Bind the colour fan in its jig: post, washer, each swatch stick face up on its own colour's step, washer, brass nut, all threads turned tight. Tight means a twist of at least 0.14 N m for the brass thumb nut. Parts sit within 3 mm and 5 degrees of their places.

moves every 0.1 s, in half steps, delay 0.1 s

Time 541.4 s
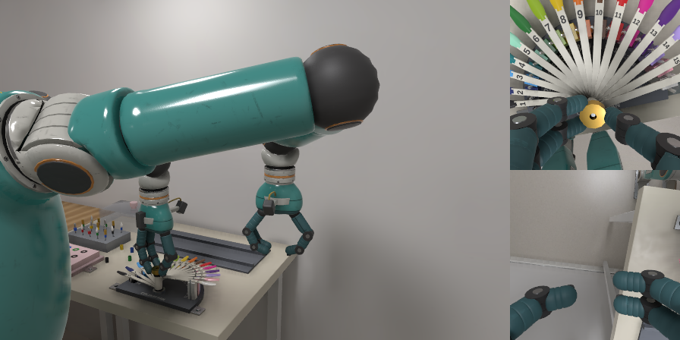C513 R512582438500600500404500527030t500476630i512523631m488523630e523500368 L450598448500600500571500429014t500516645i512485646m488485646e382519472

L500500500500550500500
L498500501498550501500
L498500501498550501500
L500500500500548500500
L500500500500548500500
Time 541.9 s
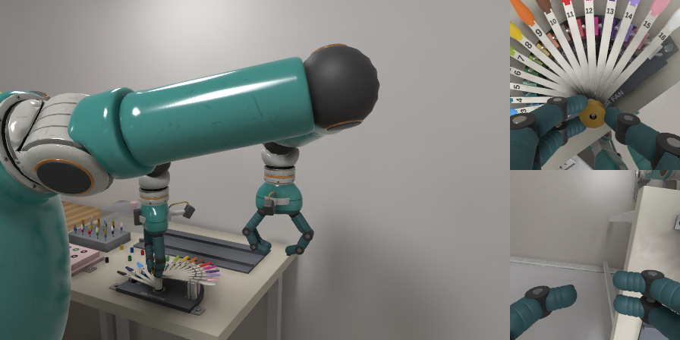C513 R512582438500600500404500527030t500476630i512523631m488523630e523500368 L449598448500600500531500405014t500516645i512485646m488485646e382519472

L498500501500550500500
L498500501500550500500
L500500500501548502500
L501500502501548502500t500481491i500515494m500517492
L501500502500542500500
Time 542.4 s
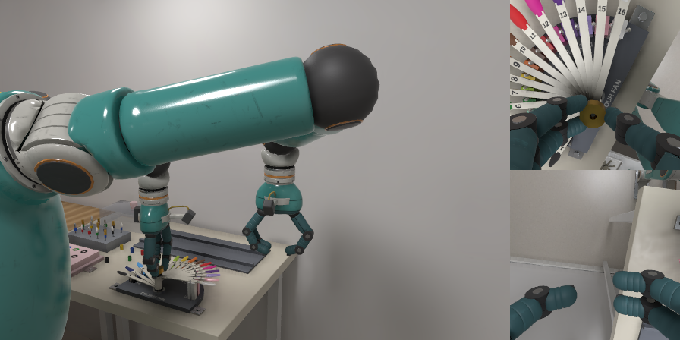C513 R512582438500600500404500527030t500476630i512523631m488523630e523500368 L449598448500600500486500401014t500516645i512485646m488485646e381519472

L500500500500488500500
hold
hold
hold
hold
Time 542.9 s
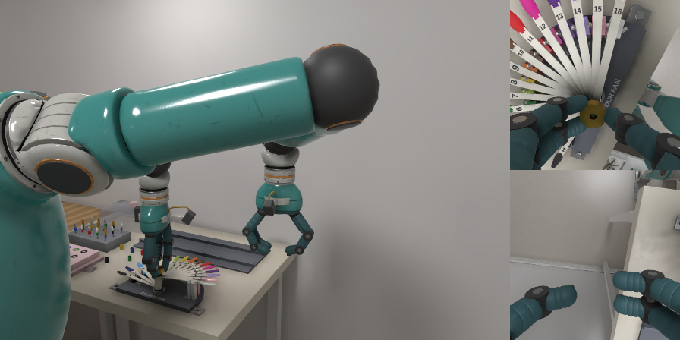C513 R512582438500600500404500527030t500476630i512523631m488523630e523500368 L449598448500600500487500401014t500516645i512485646m488485646e382519472

L500500500500508500500
L500500500500518500500
L500500500500522500500
L498500501500520500500
L498500501500516500500
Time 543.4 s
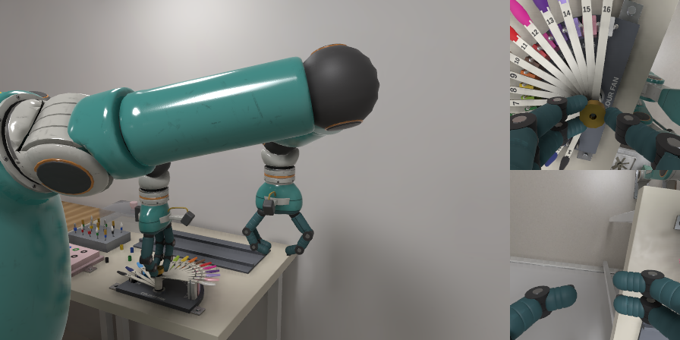C513 R512582438500600500404500527030t500476630i512523631m488523630e523500368 L449598448500600500475500403014t500516645i512485646m488486646e382520472

L500500500500498500500
hold
hold
hold
hold
L500500500500488500500
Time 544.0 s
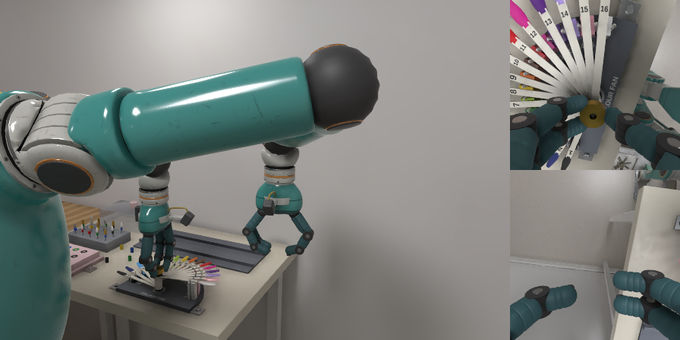C513 R512582438500600500404500527030t500476630i512523631m488523630e523500368 L449598448500600500475500403014t500516645i512485646m488486646e382520472

L500500500500476500500
L500500500500470500500
L500500500500470500500
L500500500500470500500
L500498500500472500500t500486494i500511495m500513494
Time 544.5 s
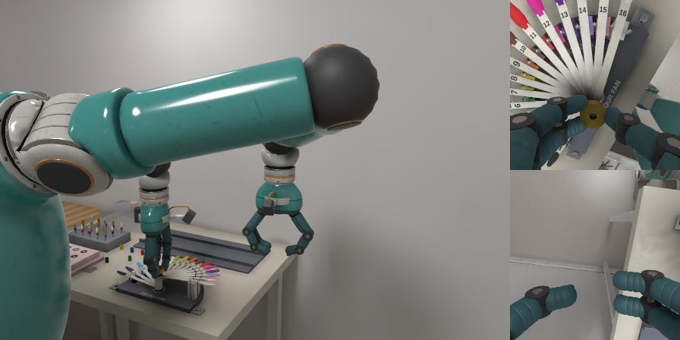C513 R512582438500600500404500527030t500476630i512523631m488523630e523500368 L449598448500600500495500400014t500516645i512485646m488486646e382520472

L500498500500484500500t500495499i500504499m500505499
L500500500500494500500t500501500i500499500m500499500
L500500500t500502500i500498500m500498500
Lt500503500i500497500m500497500
Lt500503500i500496500m500496500
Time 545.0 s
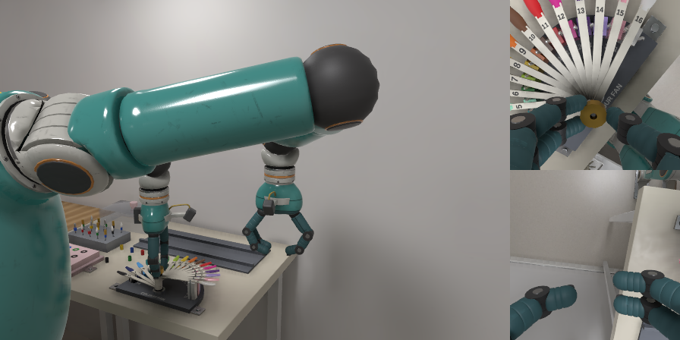C513 R512582438500600500404500527030t500476630i512523631m488523630e523500368 L449598448500600500508500400018t500519645i512484647m488484647e382520472

Lt500505500i500493500m500494500
Lt500503500i500495500
Lt500502500
hold
L500498500
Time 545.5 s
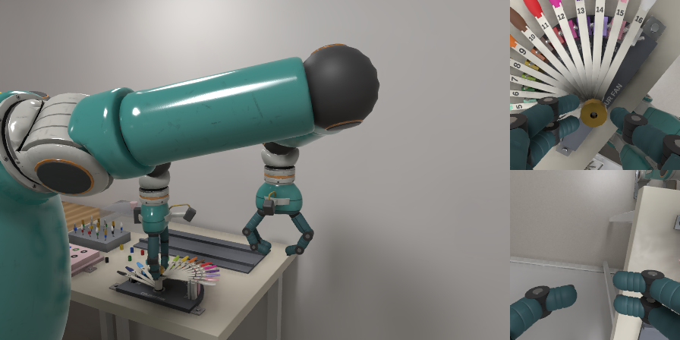C513 R512582438500600500404500527030t500476630i512523631m488523630e523500368 L449598448500600500508500400029t500523645i512477647m488477647e382519472

L500482500
L500464500
L492440503
L480428506500496500500
L459436518500474500500
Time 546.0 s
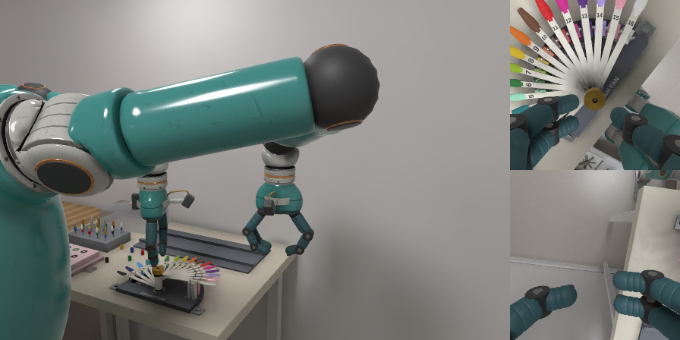C513 R512582438500600500404500527030t500476630i512523631m488523630e523500368 L448588448500600500509500400030t500524645i512477647m488477647e381515473

L438454526500450500500
L421464533500440500500
L413472536500438500500
L410476538500438500500
L410476538498438501500
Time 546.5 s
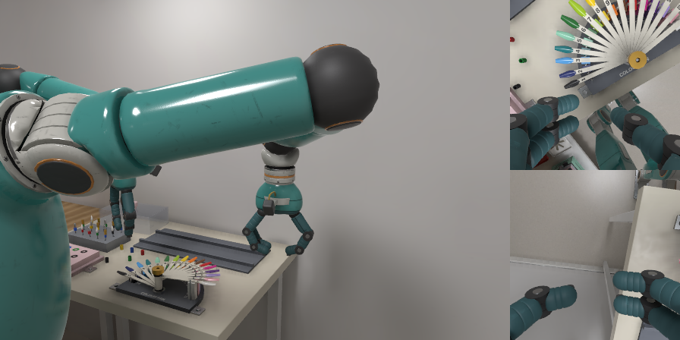C513 R512582438500600500404500527030t500476630i512523631m488523630e523500368 L429577456501600500553500415030t500524645i512477647m488477647e363505483

L411474537498438501500
L416476536501442502500
L428480530501452502500
L447486522498464501500
L474494511498480501500
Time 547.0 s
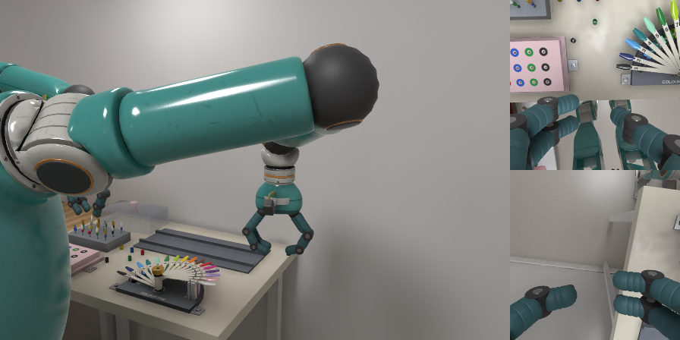C513 R512582438500600500404500527030t500476630i512523631m488523630e523500368 L409572465500600501586500449030t500524645i512477647m488477647e339499488

L492498503
hold
hold
hold
hold
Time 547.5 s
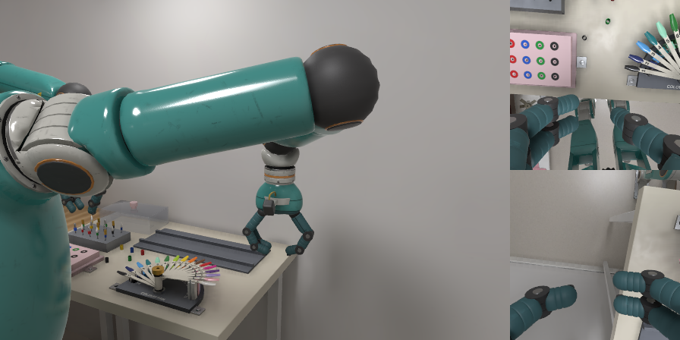C513 R512582438500600500404500527030t500476630i512523631m488523630e523500368 L405571466500600500590500457030t500524645i512477647m488477647e335499489

hold
hold
hold
hold
hold
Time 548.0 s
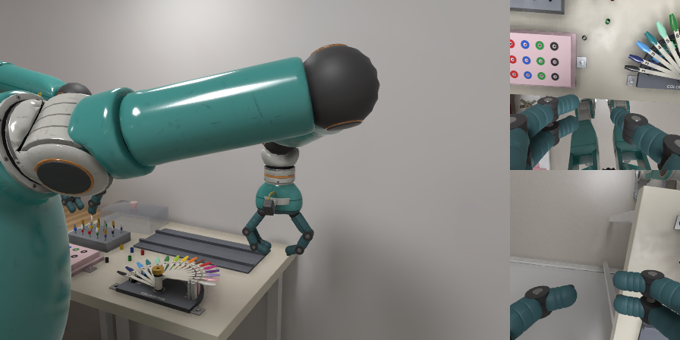C513 R512582438500600500404500527030t500476630i512523631m488523630e523500368 L405571466500600500590500457030t500524645i512477647m488477647e335499489

done
